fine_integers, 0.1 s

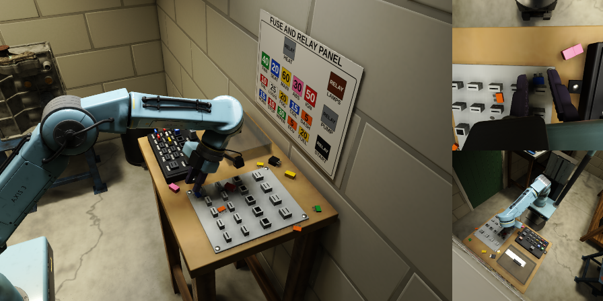R 595 18 907, -46 -10 -88, -22 98 0, 26. Base. Camera 425 -567 1509, 31 71 -63, 92 -40 0
59487,1834,90664,2905,-26368,761,2566,0,0,0

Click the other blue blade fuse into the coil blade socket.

59498,1635,89895,1889,-26488,424,2567,15,-6,-1
